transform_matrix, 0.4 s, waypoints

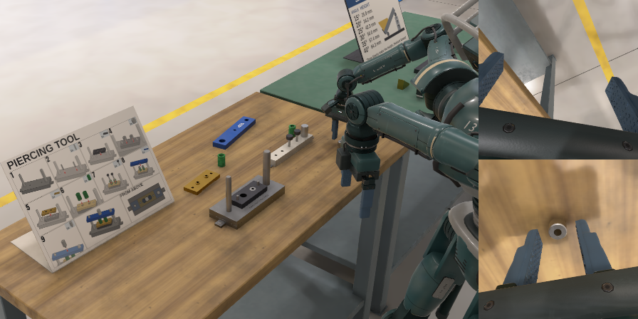R 176 -608 30, 1 0 -100, 66 -75 1, 37. L 400 116 299, 0 0 -100, 0 100 0, 110. Base. Camera 837 1180 1052, -15 -85 -51, -98 17 0
right matrix: 0.748 0.664 0.005 0.176 0.664 -0.748 -0.003 -0.608 0.002 0.006 -1.000 0.030; gripper: 0.037
left matrix: -1.000 -0.002 0.001 0.400 -0.002 1.000 -0.001 0.116 -0.001 -0.001 -1.000 0.299; gripper: 0.110
base: 0.000 0.000 0.000

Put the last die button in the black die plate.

right matrix: 0.748 0.664 0.009 0.175 0.664 -0.748 -0.004 -0.608 0.004 0.009 -1.000 0.023
